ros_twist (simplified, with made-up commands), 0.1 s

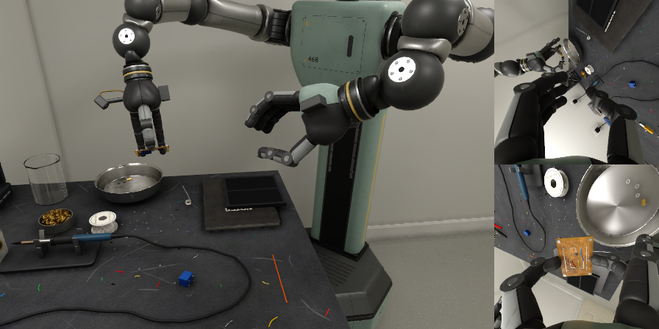R 750 -101 120, 21 39 -90, -55 -71 -44, 41, tips 0 -31 129, 23 92 138, 0 28 131, -23 87 141. L 734 180 212, 15 -86 -50, 45 50 -74, 30, tips 0 24 145, 23 -23 146, 0 -23 146, -23 -23 147. Camera 1200 501 433, -72 -55 -43, -61 79 0

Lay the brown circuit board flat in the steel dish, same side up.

right_twist: {linear: {x: 0.021, y: -0.052, z: -0.013}, angular: {x: -0.35, y: -0.12, z: 0.55}}
right_gripper: {position: 0.026}
right_thumb: {thumb_x: 0.000, thumb_y: 0.000, thumb_z: 0.000}
right_index: {index_x: 0.000, index_y: 0.000, index_z: 0.000}
right_middle: {middle_x: 0.000, middle_y: 0.000, middle_z: 0.000}
right_ring: {ring_x: 0.000, ring_y: 0.000, ring_z: 0.000}
left_twist: {linear: {x: 0.000, y: 0.000, z: 0.000}, angular: {x: 0.00, y: 0.00, z: 0.00}}
left_gripper: {position: 0.030}
left_thumb: {thumb_x: 0.000, thumb_y: 0.000, thumb_z: 0.000}
left_index: {index_x: 0.000, index_y: 0.000, index_z: 0.000}
left_middle: {middle_x: 0.000, middle_y: 0.000, middle_z: 0.000}
left_ring: {ring_x: 0.000, ring_y: 0.000, ring_z: 0.000}
